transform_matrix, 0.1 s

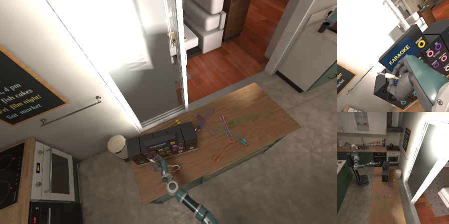R 599 -452 1187, 86 49 -16, 49 -87 -1, 3, tips 18 34 106, 18 57 108, 6 46 62, -10 43 56, -22 42 51. Base. Camera 232 -494 2213, 49 -23 -84, -61 -78 -14
matrix: 0.139 0.492 0.859 0.599 0.069 -0.871 0.487 -0.452 0.988 -0.008 -0.155 1.187; gripper: 0.003; thumb: 0.018 0.034 0.106; index: 0.018 0.057 0.108; middle: 0.006 0.046 0.062; ring: -0.010 0.043 0.056; little: -0.022 0.042 0.051
base: 0.000 0.000 0.000

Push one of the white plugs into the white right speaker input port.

matrix: 0.183 0.492 0.851 0.585 0.098 -0.871 0.482 -0.460 0.978 -0.005 -0.207 1.174; gripper: 0.000; thumb: 0.018 0.039 0.104; index: 0.019 0.049 0.104; ring: -0.010 0.044 0.056; little: -0.021 0.042 0.051
